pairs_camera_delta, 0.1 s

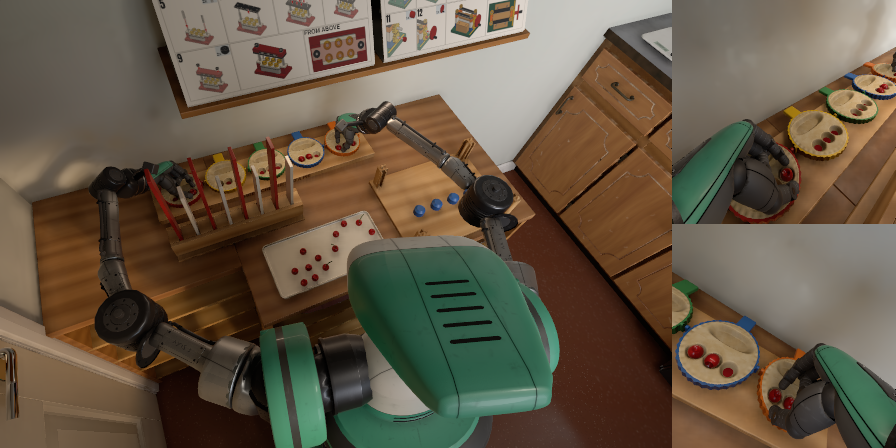R 15 -245 1153, -22 55 81, -43 -80 42, 13, tips 15 28 124, 15 66 126, 6 45 65, -10 42 58, -22 42 53. L -396 -94 1020, 49 44 75, 4 85 -53, 12, tips 15 -28 124, 15 -65 126, 6 -45 65, -10 -41 58, -22 -41 53. Base. Camera 923, 9 -50 -86

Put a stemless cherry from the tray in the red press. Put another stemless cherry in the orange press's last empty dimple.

R: position x=+7 y=+8 z=-12 rotation rx=-0.1 ry=-0.1 rz=+0.0 grip=-1 thumb thumb_x=+0 thumb_y=-1 thumb_z=+0 index index_x=+0 index_y=+1 index_z=+0 middle middle_x=+0 middle_y=-2 middle_z=+5 ring ring_x=+0 ring_y=-1 ring_z=+6 little little_x=+1 little_y=-2 little_z=+4 | L: position x=+1 y=+8 z=-13 rotation rx=-3.8 ry=+0.1 rz=-0.5 grip=+2 thumb thumb_x=+0 thumb_y=+1 thumb_z=+0 index index_x=+0 index_y=+0 index_z=+0 middle middle_x=+0 middle_y=+1 middle_z=+6 ring ring_x=+0 ring_y=+0 ring_z=+3 little little_x=+0 little_y=+1 little_z=+3 | base forward=+0 left=+0 turn_left=+0.0
